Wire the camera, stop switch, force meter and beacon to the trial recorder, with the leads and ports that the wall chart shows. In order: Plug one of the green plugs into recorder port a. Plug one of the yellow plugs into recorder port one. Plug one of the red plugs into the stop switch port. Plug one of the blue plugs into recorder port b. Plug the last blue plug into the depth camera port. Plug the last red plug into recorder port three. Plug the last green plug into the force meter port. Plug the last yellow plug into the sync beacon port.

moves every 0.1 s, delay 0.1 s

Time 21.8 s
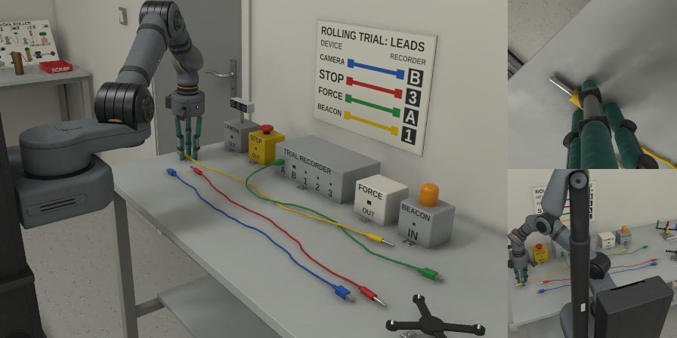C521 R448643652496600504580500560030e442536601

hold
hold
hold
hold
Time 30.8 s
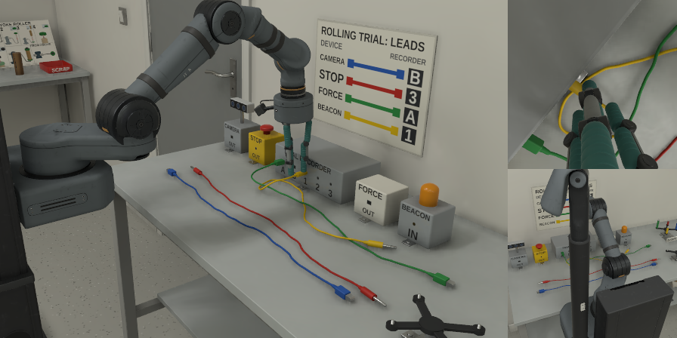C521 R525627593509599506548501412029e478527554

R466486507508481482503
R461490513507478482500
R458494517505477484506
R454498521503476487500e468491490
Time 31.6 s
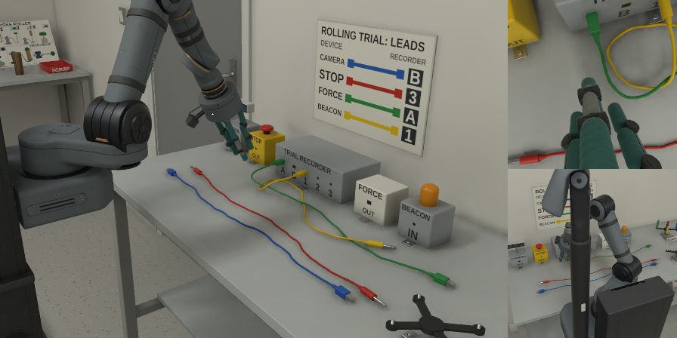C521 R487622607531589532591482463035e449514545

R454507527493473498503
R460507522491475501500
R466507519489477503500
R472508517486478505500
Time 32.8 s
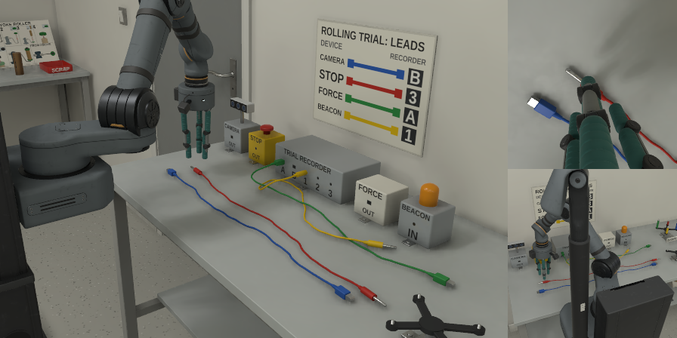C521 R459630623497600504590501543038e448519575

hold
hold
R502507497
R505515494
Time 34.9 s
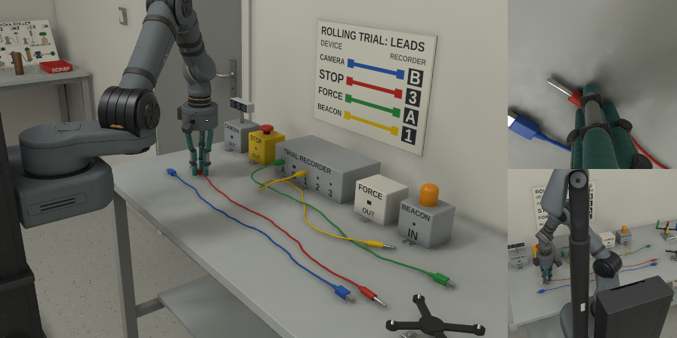C521 R461643620497600504590501544019e451525580

hold
hold
R500496500
R500489500
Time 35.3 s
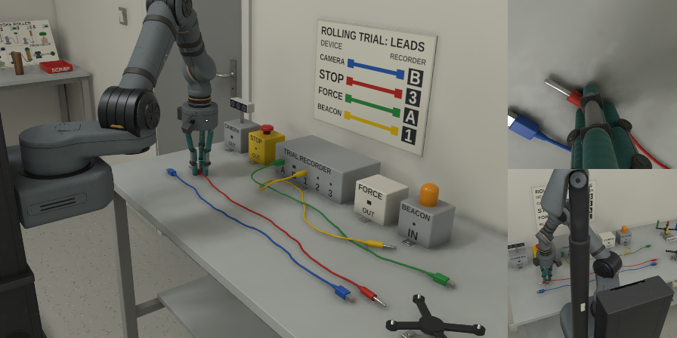C521 R461643620497600504590501544019e451525579

R501480501500504500500
R503474502500509500500
R507475503500517500500
R509479504499525500500
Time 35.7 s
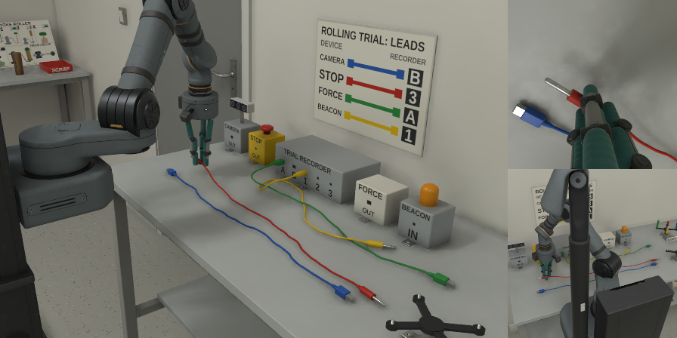C521 R462633621498600505595501530019e450520575

R511484506499530500500
R512489507499530499500
R513493507500530499500
R514496507500530499500
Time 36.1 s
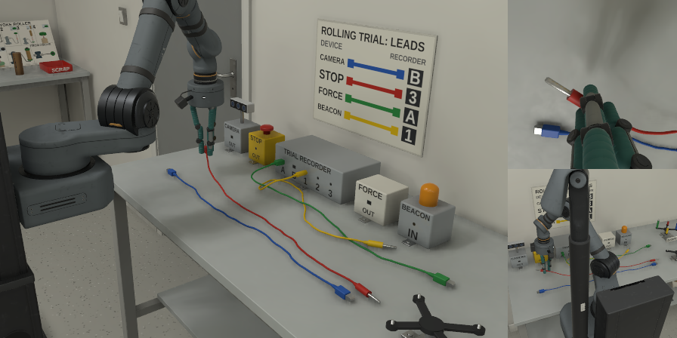C521 R467627623500600504599501485019e451519575

R514498508500530500500
R515500508500530500500
R515502508500530499500
R516503509501530499500
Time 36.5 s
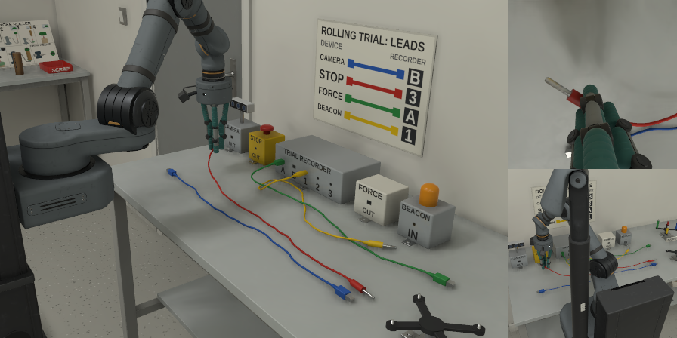C521 R474627627502600503582500443019e453521579

R516505509501530499500e507509507
R516507509501529499500e508511507
R514508508501525499500
R511507507501520500500
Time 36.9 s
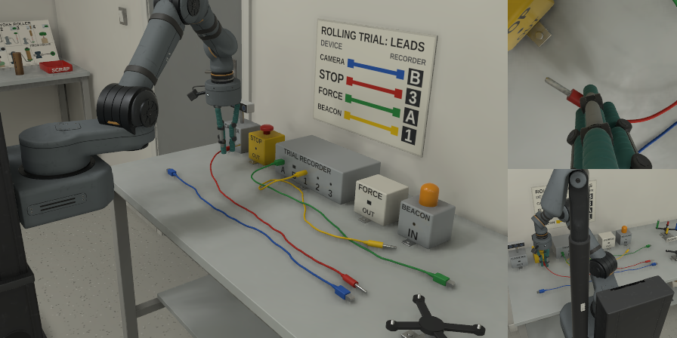C521 R480630631503600503551501414019e456525583

R509506506501512499500
R507506505500505499500
R504504503500502500500
hold
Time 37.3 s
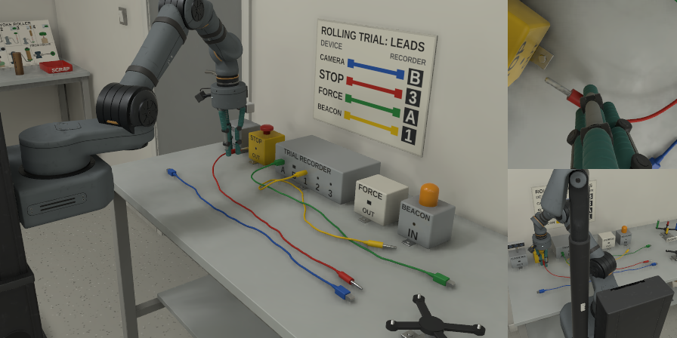C521 R483632633504600502540501408019e458528585

hold
R500499500
R501500500
R504502502500498500500
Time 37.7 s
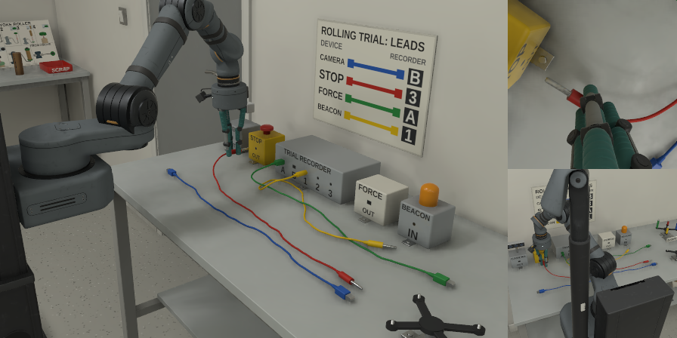C521 R484632633504600503540501409019e458528585

R507504504500497499500
R508504506
R508503506501499500500
R507501505501499500500
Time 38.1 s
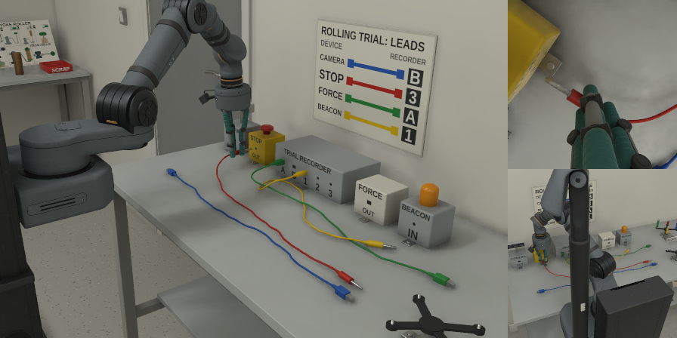C521 R487634635504600503543501410019e460531587

R507500504
R506500504
R506500504
R506500504
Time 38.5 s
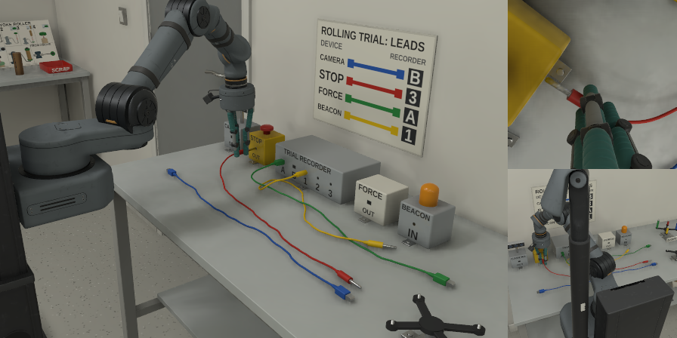C521 R489634637504600504544501410019e461533588

R505500504
hold
R501500501
hold
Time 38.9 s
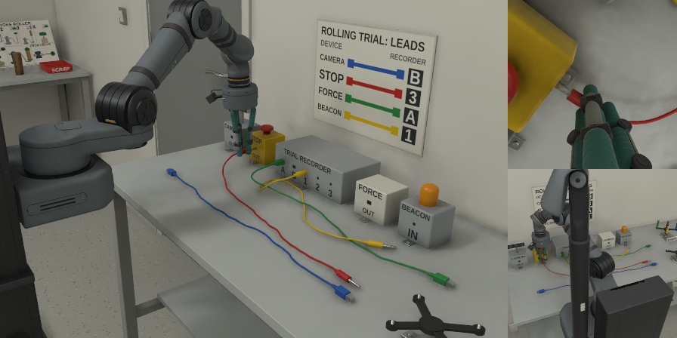C521 R491634638504600504544501410019e462534589

hold
hold
hold
R505500503
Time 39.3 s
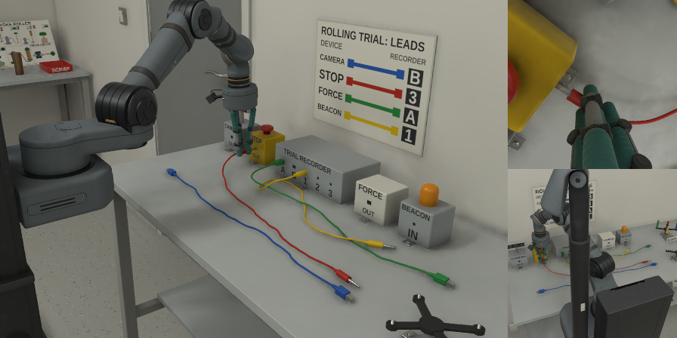C521 R491634638505600504544501410019e462534589

R509500506500500499500
R511500508
R512500508501500498500
R513500508
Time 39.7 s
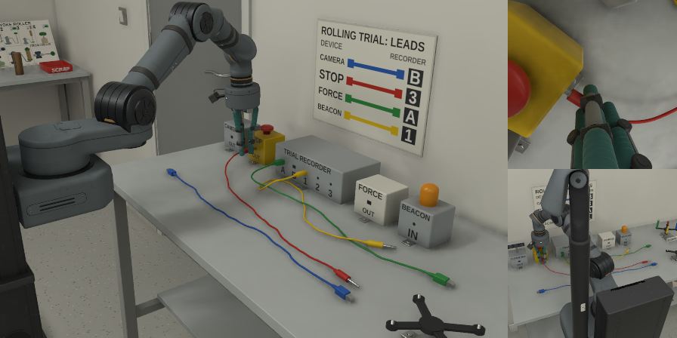C521 R493634639504600503543500410019e463536591

R515500510
R516500511
R514500509503500497500
hold
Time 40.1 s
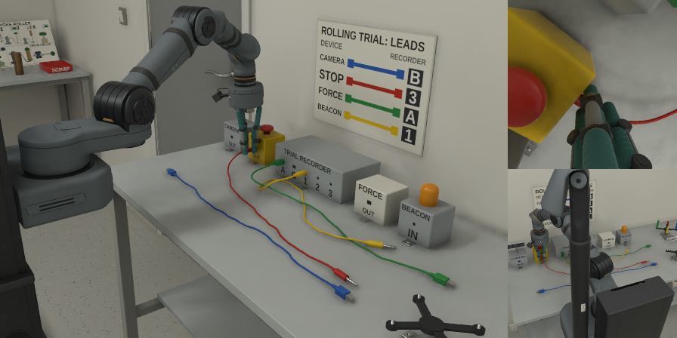C521 R495634641504600503544501410019e464538592

hold
R507500504501500498500
R504500501501500499500
R501500500
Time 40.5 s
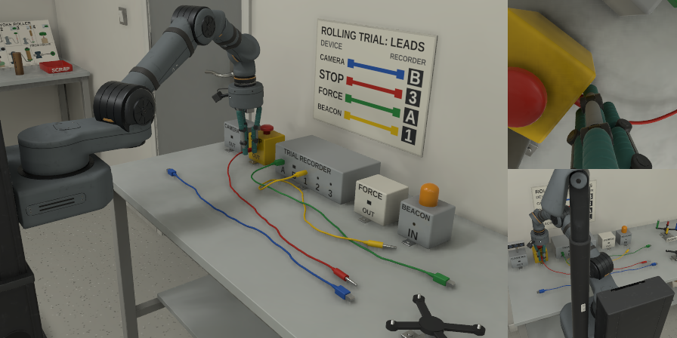C521 R495634641504600503544501410019e464538592

R500500499500500500500
R499500498
hold
hold
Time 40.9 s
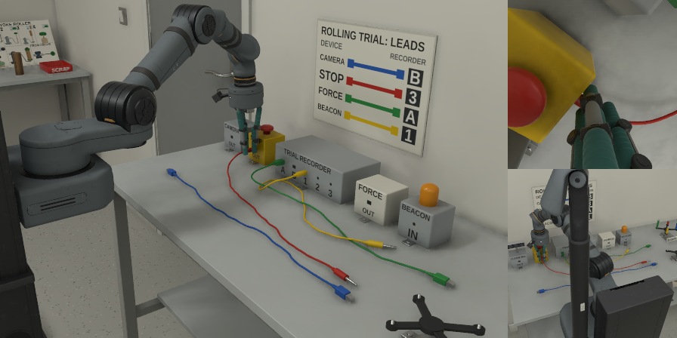C521 R495634641505600504544501410019e464537591

R500500499
R501500500499500500510
hold
hold
hold
